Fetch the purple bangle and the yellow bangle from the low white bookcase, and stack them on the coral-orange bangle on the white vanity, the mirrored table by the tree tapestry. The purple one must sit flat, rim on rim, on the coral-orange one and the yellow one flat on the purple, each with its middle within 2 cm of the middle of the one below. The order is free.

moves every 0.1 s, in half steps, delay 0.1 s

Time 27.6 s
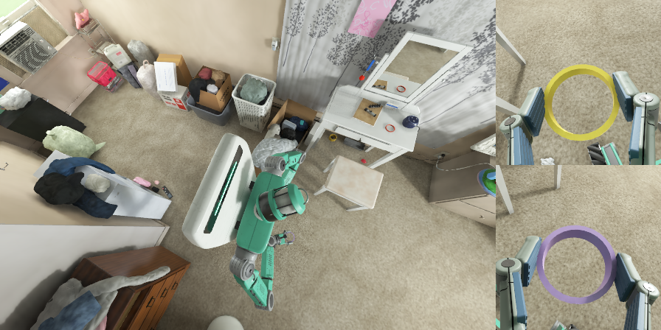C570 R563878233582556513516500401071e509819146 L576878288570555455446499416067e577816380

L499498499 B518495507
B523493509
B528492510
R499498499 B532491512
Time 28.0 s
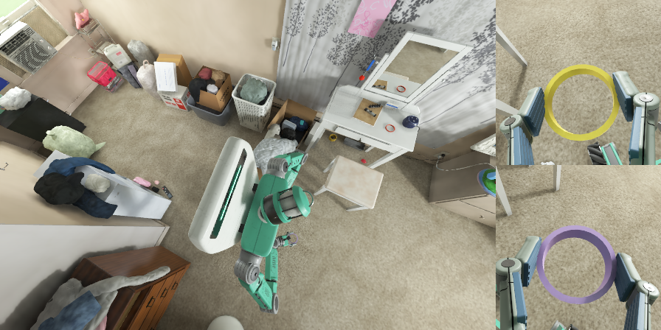C570 R571878229582556515518500402071e520819141 L583878285571556456448499415067e582816377

B537490514
B541488516
B546487517
B550486519
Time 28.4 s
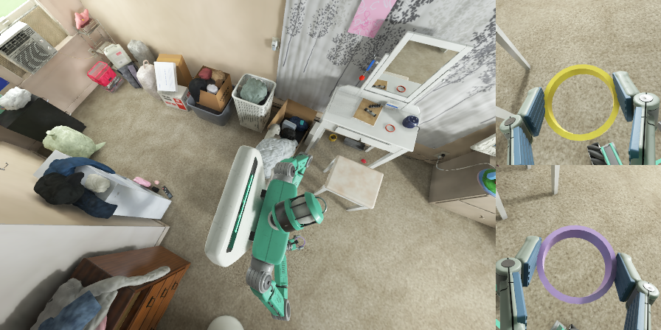C570 R586878223581556519522500403071e541819132 L596878279572556459452499412067e592816370

B554485521
B557484522
B560483522
B563482524
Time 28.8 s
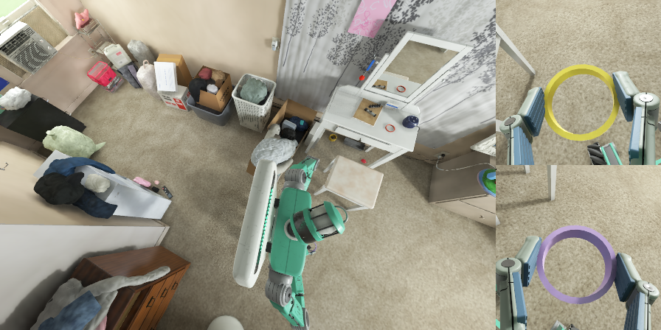C570 R609878215580556523528500404071e570819122 L615878272575556464457499410067e606816363

B566482525
B568482526
B571481527
B572480527
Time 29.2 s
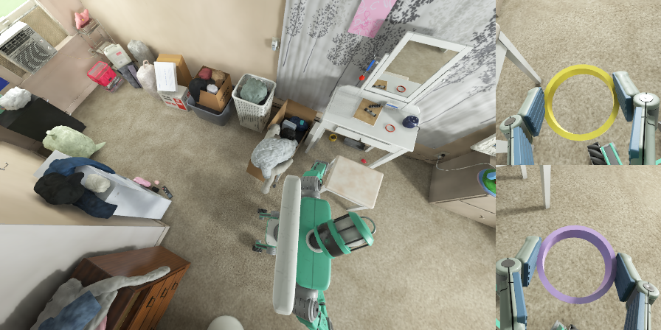C570 R637878208578556529535500406071e606819112 L639878264577556470464499407067e623816354

B573480527
B574480528
B575480529
B575480528
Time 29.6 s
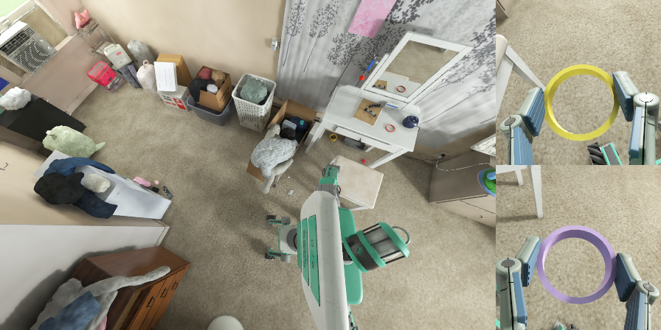C570 R669878202575556536543500410071e645819103 L666878258579556476472499404067e643816347

B575480528
B573480528
B573480528
B572480527
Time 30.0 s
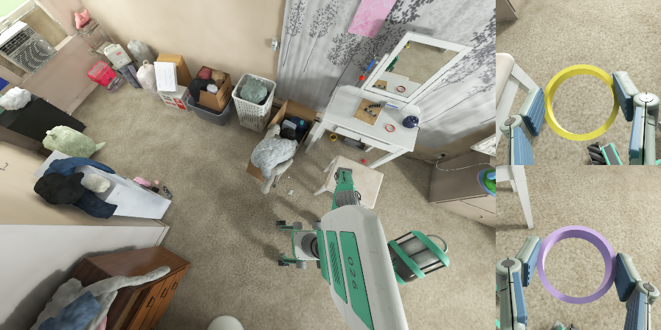C570 R701878199572556542550500413071e686819099 L694878255581556483480499402067e664816341

B571481526
B568481526
B566482525
B564482524
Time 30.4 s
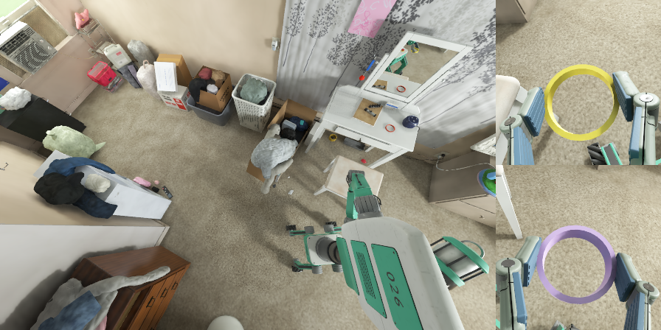C570 R732878198568556547557500418071e724819097 L721878253582556489487499401067e683816337

B560483523
B557484522
B554486520
B551486519
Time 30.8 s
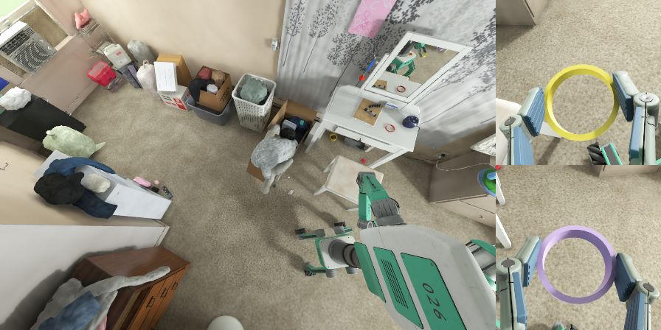C570 R761878199565556552562500422071e756819098 L745878254583556495495499400067e700816335

B546487518
B541488516
B537490514
B533491512
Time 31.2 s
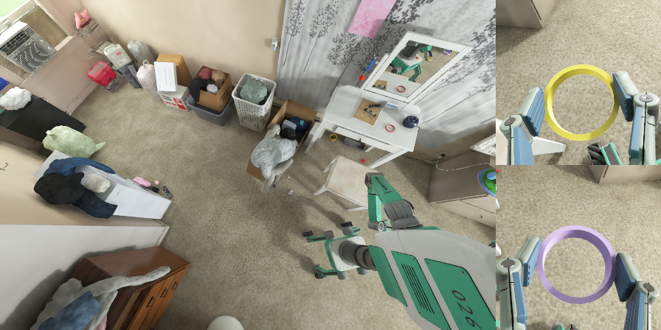C570 R778878202562556555566500425071e779819100 L760878255583556499499499400067e712816334

B528492511
B523493509
B518494507
B513496505
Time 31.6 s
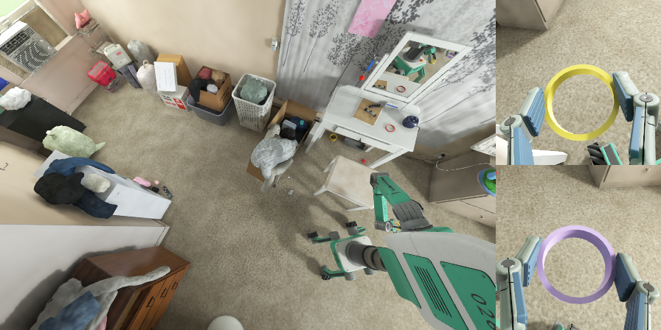C570 R789878203561556557568500427071e793819102 L770878257583556501502499400067e719816334

B508498503
hold
hold
hold
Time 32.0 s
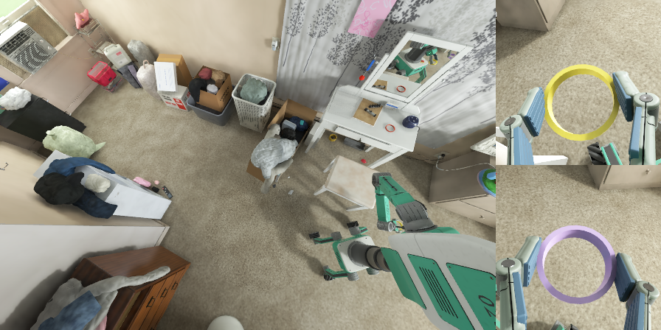C570 R792878204560556557569500427071e795819102 L773878257583556502503499400067e720816334

hold
hold
B501499502
B502497507
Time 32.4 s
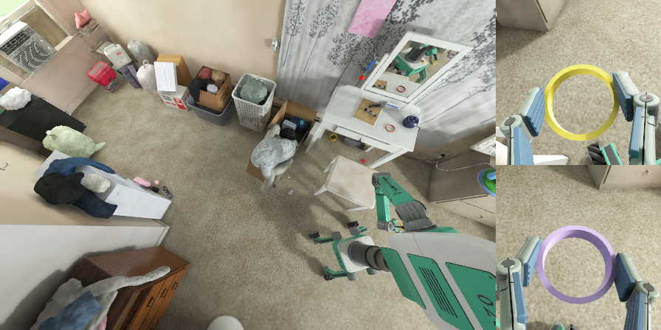C570 R792878204560556557569500427071e796819102 L772878257583556502503499400067e720816334

B505493513
B507489520
B510485528
B512482535
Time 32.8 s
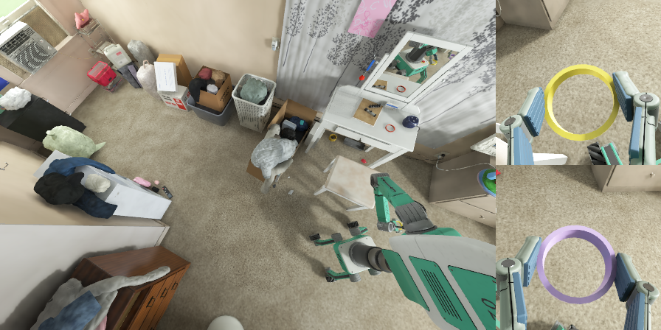C570 R797878206556556561574500432071e805819104 L773878257583556507510499400067e717816331

B514480541
B516477546
B519474552
B521471558
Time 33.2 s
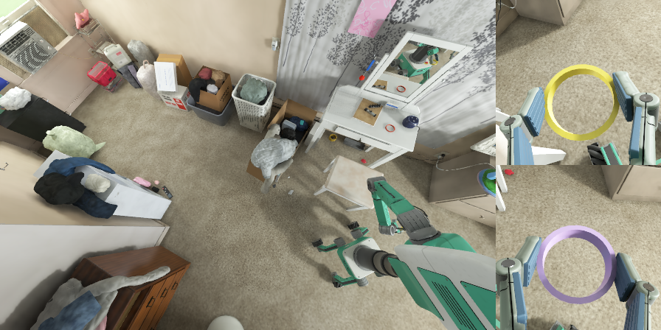C570 R804878209549556567581500442071e826818109 L774878257581556517522499402067e709816322

B523469564
B525466568
B527464572
B528462576
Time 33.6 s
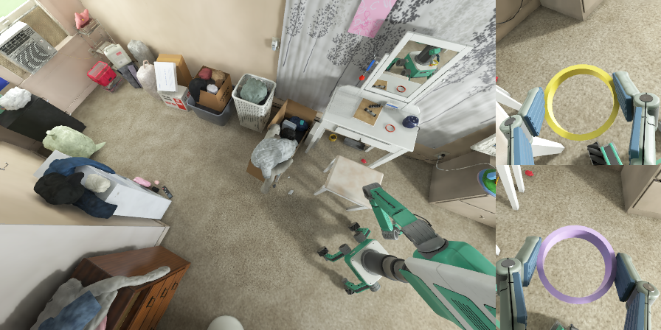C570 R814878215534556575591500458071e856819122 L776878257576556533540499408067e699816308

B529461580
B530460583
B531459584
B533458587
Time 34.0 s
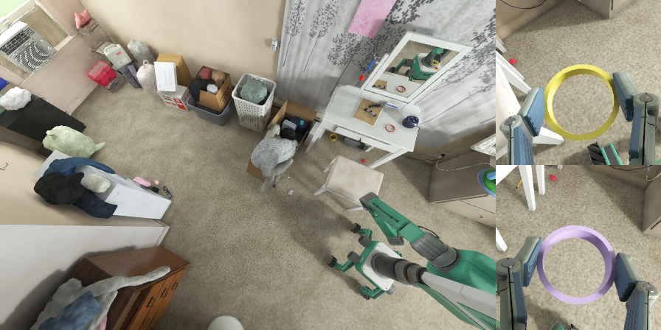C570 R825878226516556582598500481071e887819146 L778878258566556550561499421067e691816289

B533458588
B533457588
B532457588
B532458586
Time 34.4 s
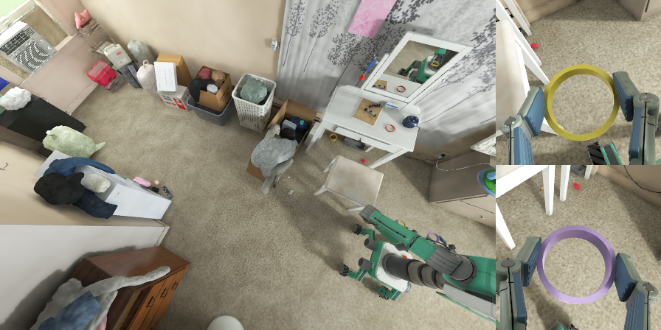C570 R834878241494556583600500507071e914819178 L780878259551556565579499439067e687816267

B532458586
B531459584
B530460582
B529461579
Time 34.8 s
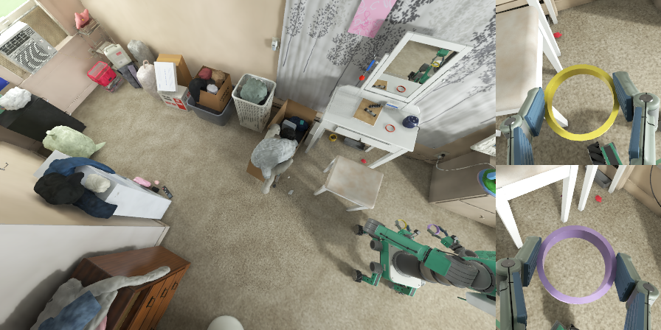C570 R838878256474556579595500531071e931819215 L782878260534556576592499460067e690816246

B528463575
B526465571
B525467567
B523469562
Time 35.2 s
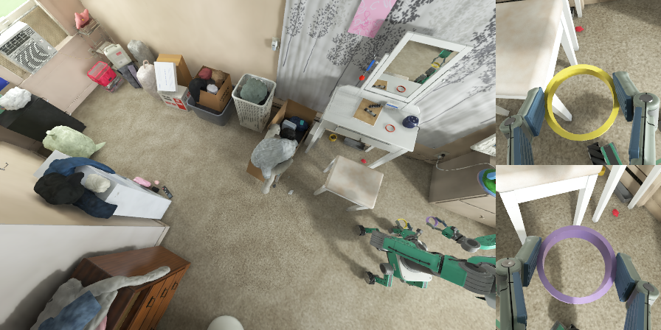C570 R839878269458556572586500550071e939819249 L783878262517556581598499480067e696816229

B521472557
B518475551
B516478545
B513480539
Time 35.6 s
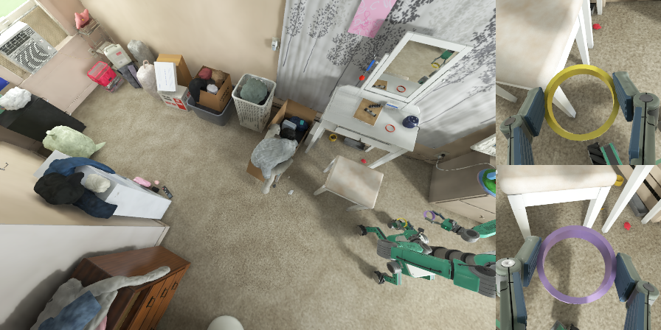C570 R838878279448556564578500563071e939819275 L783878264504556583600499495067e703816217

B511484532
B509487526
B507491519
B504494512
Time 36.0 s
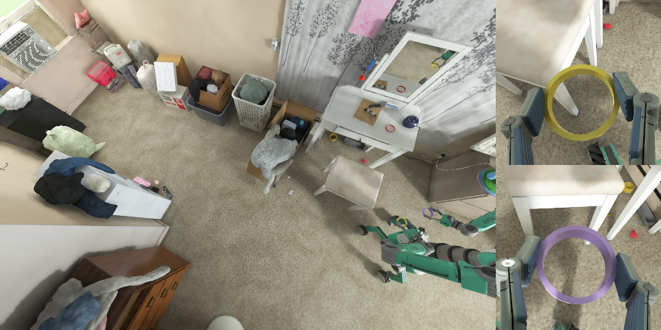C570 R836878285443556560572500569071e938819288 L783878264498556583600499503067e707816212

hold
B503495503
B509489506
B516480511
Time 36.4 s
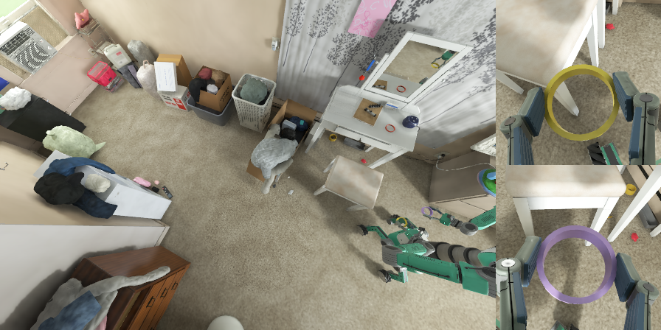C570 R836878286442556559571500570071e938819292 L784878265497555583600499505067e708816212

B523472515
B529464519
B535459523
B539454526
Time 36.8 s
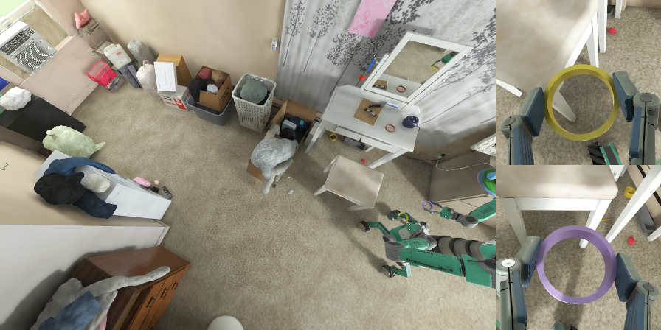C570 R842878302439556556567500574071e944818313 L791878278492556583599499510067e719816220

B542452528
B545449530
B546448530
B546447530
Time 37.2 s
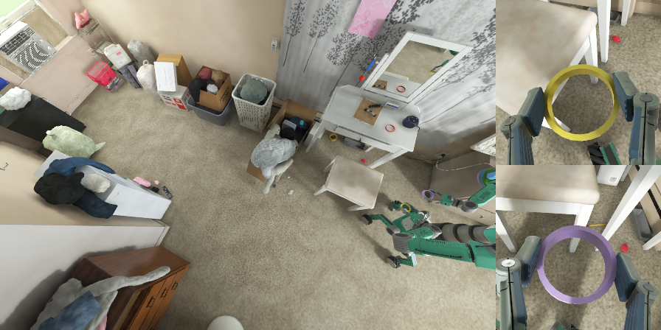C570 R850878328434556550560500580071e950818345 L801878300484556582598499520067e733816234

B544449529
B542452528
B539455526
B534461523
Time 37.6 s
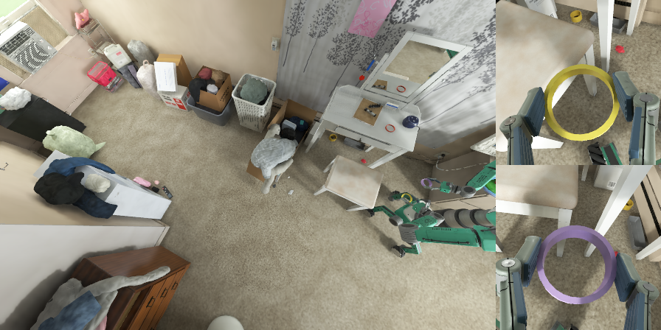C570 R854878349430556545554500584071e952819376 L808878317478556580596499527067e745816247

B528467519
B522474514
B515481510
B508490506
